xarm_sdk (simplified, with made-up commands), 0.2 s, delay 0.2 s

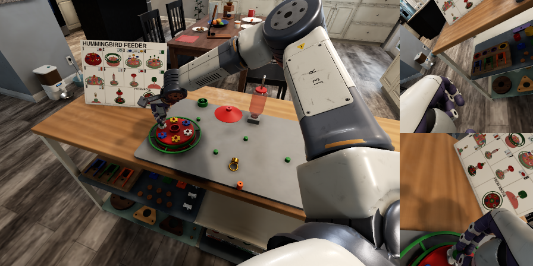R 672 -223 82, 1 0 -100, 99 12 1, 2, tips 15 38 124, 23 54 125, 6 55 125, -10 41 63, -21 40 57. L 448 341 77, 8 -4 -100, -90 42 -9, 23, tips 17 -20 106, 16 -73 108, 6 -44 74, -10 -40 66, -21 -39 59. Base. Head -33 44. Camera 116 -44 547, 61 -39 -69, -54 -84 0
right.set_servo_cartesian([672.3, -222.6, 81.9, 179.3, 0.0, 96.8])
right.set_gripper_position(15)
right.move_thumb(15.0, 37.8, 123.8)
right.move_index(23.2, 53.6, 125.0)
right.move_middle(6.1, 55.4, 125.1)
right.move_ring(-9.6, 41.0, 62.7)
right.move_little(-20.8, 40.0, 56.9)
left.set_servo_cartesian([448.0, 340.6, 77.1, -174.8, 0.1, -115.0])
left.set_gripper_position(205)
left.move_thumb(16.7, -20.2, 106.4)
left.move_index(16.5, -73.3, 107.7)
left.move_middle(6.4, -43.6, 73.8)
left.move_ring(-9.6, -39.8, 65.7)
left.move_little(-21.1, -39.2, 59.3)
base.move(0.0, 0.0, 0.0)
head.move(-32.8, 43.6)

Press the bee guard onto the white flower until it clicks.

right.set_servo_cartesian([671.7, -223.1, 73.2, 179.9, 0.0, 96.9])
right.set_gripper_position(0)
right.move_thumb(14.9, 38.8, 123.2)
right.move_index(22.9, 52.2, 124.6)
right.move_middle(6.1, 53.9, 124.6)
right.move_ring(-9.7, 41.2, 62.6)
right.move_little(-21.4, 39.7, 57.7)
left.set_servo_cartesian([449.8, 340.6, 76.0, -174.9, 0.0, -115.0])
left.set_gripper_position(206)
left.move_thumb(17.0, -20.2, 106.4)
left.move_index(16.4, -73.2, 107.6)
left.move_middle(6.4, -43.6, 73.9)
left.move_little(-21.0, -39.4, 59.1)
